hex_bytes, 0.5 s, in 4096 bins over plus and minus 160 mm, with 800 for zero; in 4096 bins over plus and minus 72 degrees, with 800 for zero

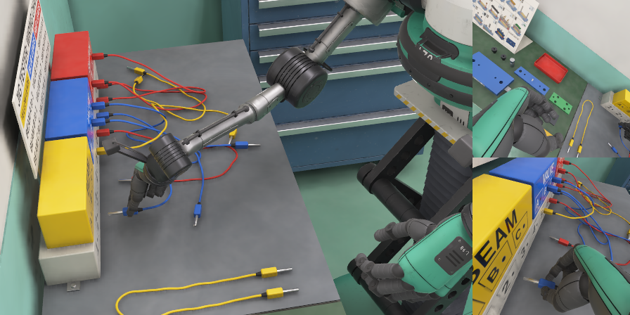R -240 889 965, -41 90 -16, -7 14 99, 2, tips 15 33 124, 16 57 125, 6 45 63, -10 43 56, -22 42 51. L 157 621 582, -47 57 68, 57 -40 72, 25, tips 15 -26 124, 21 -67 126, 4 -67 125, -12 -68 122, -27 -69 109. Base. Camera 939, -2 62 78, 100 3 0

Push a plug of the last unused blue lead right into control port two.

87280B84480F7FB7E0FF5800800800800800800800800800800800800800800800800800800800800800BB9800800800800800800800800800800800800800800800800800800
